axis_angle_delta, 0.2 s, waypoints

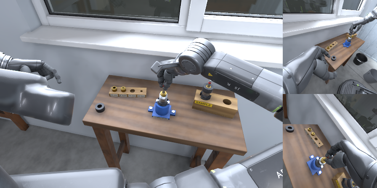R 473 -282 160, 5 5 -100, 96 27 6, 2, tips 15 36 125, 24 53 125, 7 53 126, -10 41 60, -21 40 55. L 481 141 184, -45 -51 -73, -76 66 0, 39, tips 15 -9 124, 15 -84 125, 7 -43 74, -10 -40 66, -21 -39 59. Camera 9 -175 586, 71 -3 -71, -7 -100 -2

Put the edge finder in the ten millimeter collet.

right position: 0.0 0.0 -1.2; gripper: 0.0; thumb: 0.0 0.6 -0.2; index: -0.1 -0.1 0.0; middle: 0.0 -0.3 -0.2; ring: 0.0 0.0 -0.1; little: 0.0 0.0 -0.1
left position: 0.0 0.0 0.0; gripper: 3.9; thumb: 0.0 0.0 0.0; index: 0.0 0.0 0.0; middle: 0.0 0.0 0.0; ring: 0.0 0.0 0.0; little: 0.0 0.0 0.0
